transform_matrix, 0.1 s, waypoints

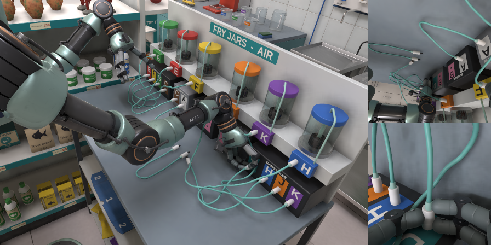R 608 -440 891, 4 -65 -76, 11 76 -64, 6, tips 0 -14 130, 12 10 130, -12 10 131. L 555 39 1071, 9 -66 -75, 99 14 0, 126, tips 0 75 146, 12 -74 146, -12 -74 147. Base. Camera -27 -668 1516, 63 51 -59, 67 -74 7
right matrix: -0.993 0.114 0.042 0.608 0.059 0.756 -0.652 -0.440 -0.106 -0.644 -0.757 0.891; gripper: 0.006; thumb: 0.000 -0.014 0.130; index: 0.012 0.010 0.130; middle: -0.012 0.010 0.131
left matrix: -0.102 0.990 0.093 0.555 0.740 0.138 -0.659 0.039 -0.665 0.002 -0.747 1.071; gripper: 0.126; thumb: 0.000 0.075 0.146; index: 0.012 -0.074 0.146; middle: -0.012 -0.074 0.147
base: 0.000 0.000 0.000

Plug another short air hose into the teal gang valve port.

right matrix: -0.994 0.107 0.033 0.607 0.061 0.764 -0.642 -0.440 -0.093 -0.636 -0.766 0.891; gripper: 0.000; thumb: 0.000 0.003 0.118; index: 0.012 -0.003 0.122; middle: -0.012 -0.006 0.121
left matrix: -0.104 0.990 0.095 0.559 0.739 0.141 -0.659 0.038 -0.666 0.001 -0.746 1.068; thumb: 0.000 0.076 0.146; index: 0.012 -0.074 0.147
base: 0.001 0.000 0.001
